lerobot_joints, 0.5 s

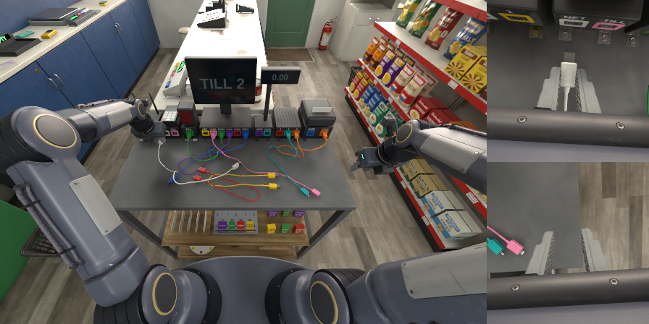R joints -3 2 -26 110 -13 43 -19, 415 -382 1010, 34 0 -94, 1 -100 0, 31. L joints 13 37 0 77 -20 43 -5, 616 351 935, 34 -1 -94, 0 -100 1, 17. Torso joints 499. Base. Head 0 52. Camera 49 0 1506, 62 0 -79, 0 -100 0
{"right_j1.pos": -3.2, "right_j2.pos": 1.5, "right_j3.pos": -25.8, "right_j4.pos": 110.2, "right_j5.pos": -12.9, "right_j6.pos": 42.7, "right_j7.pos": -19.0, "right_grip.pos": 28, "left_j1.pos": 13.1, "left_j2.pos": 37.2, "left_j3.pos": 0.3, "left_j4.pos": 76.8, "left_j5.pos": -20.0, "left_j6.pos": 43.1, "left_j7.pos": -4.8, "left_grip.pos": 15, "t1.pos": 498.8, "forward.pos": 0.0, "left.pos": 0.0, "turn_left.pos": 0.0, "pan.pos": -0.1, "tilt.pos": 51.7}

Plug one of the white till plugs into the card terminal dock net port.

{"right_j1.pos": -3.2, "right_j2.pos": 1.5, "right_j3.pos": -25.8, "right_j4.pos": 110.2, "right_j5.pos": -12.9, "right_j6.pos": 42.8, "right_j7.pos": -19.0, "right_grip.pos": 28, "left_j1.pos": 12.8, "left_j2.pos": 38.4, "left_j3.pos": -0.2, "left_j4.pos": 76.2, "left_j5.pos": -20.4, "left_j6.pos": 42.6, "left_j7.pos": -4.4, "left_grip.pos": 0, "t1.pos": 498.8, "forward.pos": 0.0, "left.pos": -0.2, "turn_left.pos": 0.0, "pan.pos": -0.2, "tilt.pos": 51.5}
